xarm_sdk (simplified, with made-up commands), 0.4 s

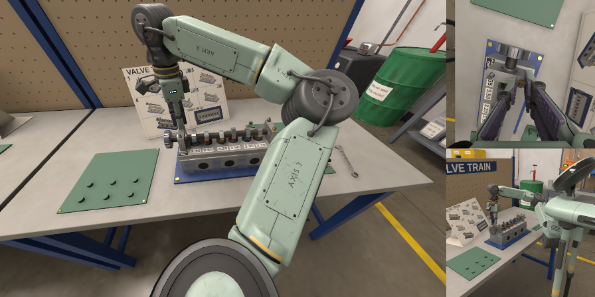R 657 81 176, 0 0 -100, 96 26 0, 12. Base. Head -7 45. Camera 237 -10 459, 70 -9 -70, -12 -99 0
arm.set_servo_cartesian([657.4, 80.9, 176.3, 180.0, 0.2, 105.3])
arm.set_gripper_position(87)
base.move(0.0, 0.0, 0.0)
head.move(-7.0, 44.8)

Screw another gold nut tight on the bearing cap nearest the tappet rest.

arm.set_servo_cartesian([659.2, 80.8, 176.2, 179.9, 0.2, 49.2])
arm.set_gripper_position(68)
base.move(-0.1, 0.0, 0.0)
head.move(-6.9, 44.7)
